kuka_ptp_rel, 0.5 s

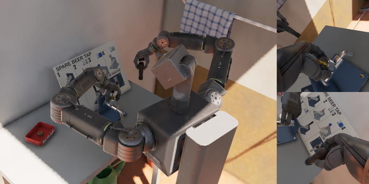R joints -49 121 55 105 108 -49 1, 534 -236 220, 0 0 -100, 79 61 0, 20, tips 13 22 104, 21 56 105, 4 55 105, -9 36 47, -19 35 43. L joints 93 24 -96 87 118 -56 -44, 502 -29 117, 0 0 -100, 13 99 0, 33, tips 12 -15 104, 20 -60 105, 5 -60 105, -8 -35 47, -18 -35 43. Torso joints 694. Base. Camera -521 727 1130, 59 -54 -60, -63 -77 6

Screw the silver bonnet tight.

R: PTP_REL {A1 -0.13, A2 0.02, A3 -0.01, A4 -0.10, A5 0.03, A6 0.08, A7 -0.11}
R: GRIP(5.3)
L: PTP_REL {A1 10.66, A2 2.12, A3 -13.17, A4 13.43, A5 -20.82, A6 17.56, A7 48.59}
L: GRIP(40.2)
L: SET_thumb({thumb_x 0.8, thumb_y 9.8, thumb_z 1.4})
L: SET_index({index_x 0.3, index_y -7.3, index_z 1.0})
L: SET_middle({middle_x -0.2, middle_y -6.7, middle_z 1.2})
L: SET_ring({ring_x 0.1, ring_y 1.2, ring_z 0.8})
L: SET_little({little_x -0.2, little_y 1.2, little_z -0.1})
